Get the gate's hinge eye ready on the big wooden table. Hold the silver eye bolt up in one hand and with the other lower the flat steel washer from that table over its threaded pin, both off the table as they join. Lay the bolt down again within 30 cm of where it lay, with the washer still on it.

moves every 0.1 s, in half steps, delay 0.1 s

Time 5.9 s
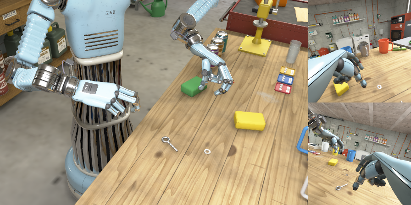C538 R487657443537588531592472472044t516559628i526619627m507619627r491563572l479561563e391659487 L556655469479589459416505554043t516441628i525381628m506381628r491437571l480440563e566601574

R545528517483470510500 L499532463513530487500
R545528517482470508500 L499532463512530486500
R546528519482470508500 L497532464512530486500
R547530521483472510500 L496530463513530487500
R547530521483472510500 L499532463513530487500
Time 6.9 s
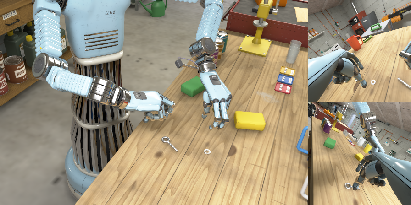C538 R511675453507599511593490536044t516559628i526619627m507619627r491563572l479561563e421647480 L556675450490599495462500592043t516441628i525381627m506381628r491437571l480440563e561603557

R533524517485478506500 L498522473508522490500
R524516514489484504500 L498516480507516491500
R516512507493490504500 L497510488504510495500
R506506503497494502500 L499504494501506497500
hold
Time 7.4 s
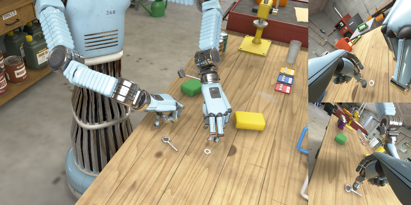C538 R519681457500600500585500553044t516559628i526619627m507619627r491563572l479561563e434640481 L556681444498600505479495598043t516441628i525381627m506381628r491437571l480440563e556602547

hold
R500498500 L500498500
hold
hold
R502516499t500504499i500495500m500495500 L502516499t500497499i500505500m500505500
R504534495500502500500 L504534495
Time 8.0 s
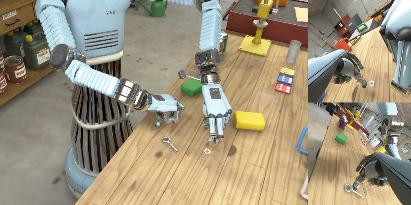C538 R519681457500600500584501554044t516559628i526619627m507619627r491563572l479561563e435639481 L557681444499600505480495598043t516441628i525381627m506381628r491437571l480440563e556603547

R508552493t500501500i500499500m500499500 L507552491t500497499i500505500m500505499
R509562492502502499500t500503500i500498500m500498500r500500498l501500498 L507562491502498499500t500496499i500503500m500503499
R507558496t500501500m500499500r499500500l501500500 L504556495t500498500i500501500r500500499
R502544499 L502544499500500500500t500498500i500501500r500499500
R500532500r500500501 L500532500t500498500i500502500m500501500r500500499
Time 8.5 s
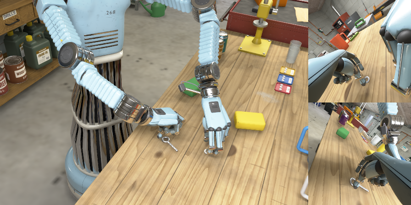C538 R521695455500600501585499553034t516564627i526615627m507615627r491563571l480561562e442638484 L558695442499600506480494598032t516435627i526387627m506387627r491437571l480440563e553612543

R499524498 L500524500t500501500i501500500m500500501r500500501
R500514500 L500514500t500498500i500501500m500501500r500500499
Re493508500 Lt500499500r500500501
R499506498498500501500e487516498 Lt500499500e496496498
Ri500501501e495506503
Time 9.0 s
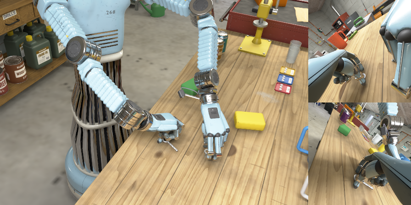C538 R521700455500600501585499553033t517564627i526614627m507614627r491563572l480560563e447635486 L558700442499600505480495598029t516434627i526388627m506388627r491437571l480440563e552616542

Li500499501
hold
hold
Rt499499499
Rt499499500i500501502
hold
Rt500499500 Li500498501
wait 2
Rt500505499i500495500m500495500 Lt500495501i500505500m500505500
Rt500505501 L502502499t500492499
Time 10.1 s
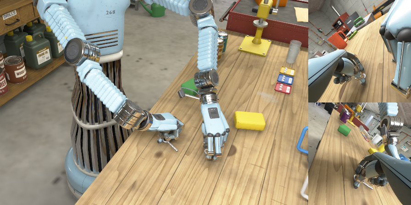C538 R521700455501600501585499553033t516564627i526614628m507614627r491563572l480560563e447635486 L558700442499600505480495598029t516434627i526388627m506388627r491437572l480440563e552615541

Rt500505502i500495500m500495500 Lt500493499
Rt500504500i500495500m500495500 Li500505500m500504500
R496508498t500501500i500495500m500500501 L498502501i500505500m501504500
Rt500502500i499500500m500499500 Li500505500m501504500
R497508499t500504500i499499500r499500498l500500498 Lt500501501i500505500m500504500
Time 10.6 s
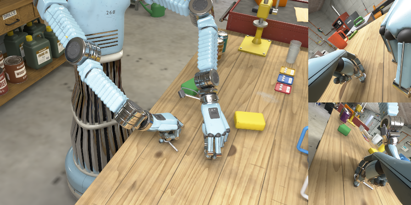C538 R522700455501600500585499553024t516568628i526609627m507610627r491563572l480560563e448634486 L558700442499600505480495598014t517426626i526395627m507395627r491437572l480440563e552615541

Rt500507499i499498500m500497499r500499496l501500496 Lt499505501i500505500m500500501
Rt500506499 Li500505500m500499500
Rr500500496l501500496 Li500505500
Rr500500496l501500497 Li500505500
R498508501 Lt500496500i499500500m500502500r499500500
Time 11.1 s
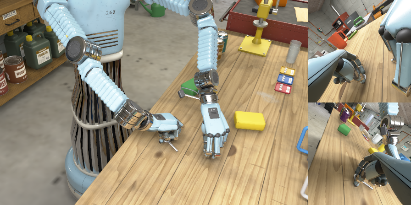C538 R522700455500600500585500553023t516570628i525609627m507610627r491562568l480561559e448634486 L558700442499600505480495598013t516429627i526403627m507396627r491437572l480440563e552615541

Rr499500496l501500497 Lt501491498i499500500m500504500r499500497l500499498
R498506501 Lt501488497i499502499m499505499r500501496l501500496
R498504501r499500496l500500497
R498502501r500500496l500500497 Lr500500496l501500496
L500494500r500500496l501500497
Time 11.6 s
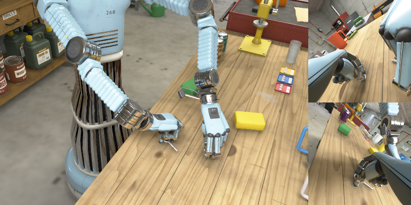C538 R521700455500600500585500553023t516570628i525609627m507610627r491561563l479561555e447634486 L558700442499600505480495598005t516423627i525403627m506400627r491438568l480440559e552615541

R498500501r500501498l500501497 L500486500r500500496l501500497
R498498501 L500476500t501494498r500500496l500500497
R498494501r499502499 L500470500r499500496l500500497
R498484501 L499470498
R498476501 L498478501r499499497l500499497
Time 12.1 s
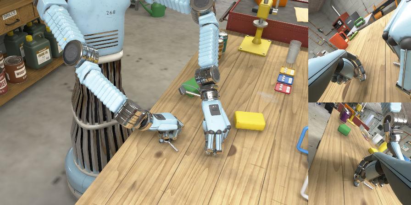C538 R521699455500600500585500553022t516571628i525609627m507610627r491562559l478562551e445637485 L558696442499600505480495598005t516422626i526402628m506400627r491438563l479439555e553612542

R498472501t500503499i500498500m500498500r499502499
R500470500t500502498 L500496500
R500480500t500502499i500496500m500496500r500500513l502499512 Lr500498498l500499498
Ri500496500m500495500
Rt500503500i500496500
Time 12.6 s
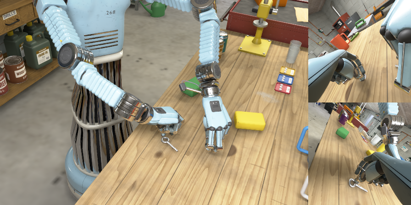C538 R521692455500600500585500553012t516577626i525606627m507606627r490563560l478561553e441639484 L558693442499600505480495598005t516422626i526402628m506400627r490437559l478438552e553610543

R499500503i500496500m500495500
Rt500498500i500496500m500495500
Ri500496500
Rt500496500i500496500m500495500
Rt500501500i500496500m500496500
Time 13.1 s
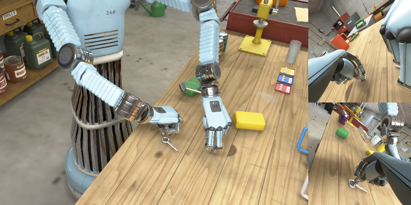C538 R521692455500600500585500553005t516577626i525599627m507598627r490563571l479561563e441639484 L558693442499600505480495598005t516422626i526402628m506400627r491436558l478437551e553610543

Rt500504500i500496500
Rt500496502i500516501m500517501
R498500501t500491500i500519500m500520500
R497502499t501491500m500517500
Rt500493499
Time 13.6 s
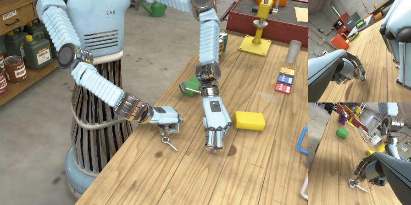C538 R521692455500600500585500553018t516573628i526608628m507608628r490563571l479561563e440639484 L558693442499600505480494598005t516422626i526402628m506400627r491436558l478437551e553610543

R499502498500498500500t500495499
R499502498
R499508498t500498500
R498518501
R498524501
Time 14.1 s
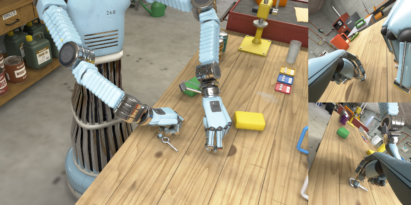C538 R521694455500600500584500554033t516565627i525614627m507614627r490563571l479561563e442637484 L558693442499600505480494598005t516422626i526402628m506400627r491436558l478437551e553610543

R500524500
R500520500
R499520503e522482506
R498514501e517484506
Re508494502
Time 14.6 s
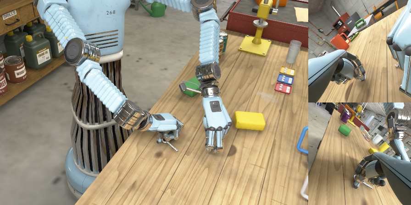C538 R521700455500600500584499554033t516564627i525614627m507614627r490563571l479561563e447634486 L558693442499600505480494598005t516422626i526402628m506400627r491436558l478437551e553610543

hold
hold
Ri500500501
Rt500505499i500495501m500495500
hold
Rt500505501m500495500
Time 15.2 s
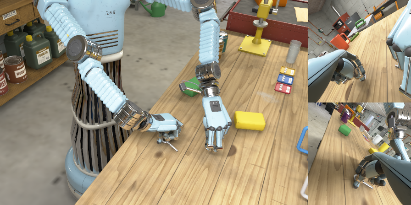C538 R521700455501600500584499554032t516565627i525614627m507613627r490563571l479561563e448633486 L558693442499600505480495598005t516422626i526402628m506400627r491436558l478437551e553610543

R496508500t500504501i500495500m500495500
Rt500500501i500495500m499500500
Rt500498499i500495500
Rt500501500i500500501m500499500
Rt500505500m500498500r500500499l501500499
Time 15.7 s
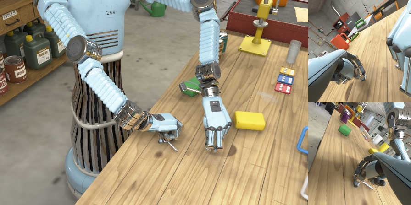C538 R521700455501600501584499554025t516568627i526609627m506610627r490563571l479561563e448633486 L558693442499600505480495598005t516422626i526402628m506400627r491436558l478437551e553610543

Rt500507499i499499500m500496499r500500496l501500496
Rt500506499m500496499
Ri499497500r500500496l501500496
Ri500497500r500500496l501500497
Rr500500496l501500497
